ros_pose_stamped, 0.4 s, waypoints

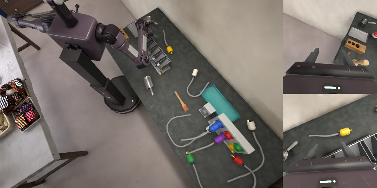R 439 -406 191, 27 -52 -81, -89 -45 -1, 74. L 444 243 279, 63 -23 -75, -34 -94 0, 74. Base. Camera -485 -688 1393, 26 20 -94, 26 -96 -13
right_pose: {position: {x: 0.4388, y: -0.4063, z: 0.1913}, orientation: {x: 0.808, y: -0.502, z: 0.264, w: 0.157}}
right_gripper: {position: 0.0740}
left_pose: {position: {x: 0.4445, y: 0.2434, z: 0.2788}, orientation: {x: 0.920, y: -0.163, z: 0.350, w: 0.061}}
left_gripper: {position: 0.0738}
base: {forward: 0.0000, left: 0.0000, turn_left: 0.000}

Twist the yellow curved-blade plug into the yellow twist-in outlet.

right_pose: {position: {x: 0.4355, y: -0.4594, z: 0.1600}, orientation: {x: 0.683, y: -0.670, z: 0.211, w: 0.201}}
left_pose: {position: {x: 0.4446, y: 0.2434, z: 0.2788}, orientation: {x: 0.920, y: -0.163, z: 0.351, w: 0.062}}
base: {forward: -0.0001, left: -0.0001, turn_left: 0.000}
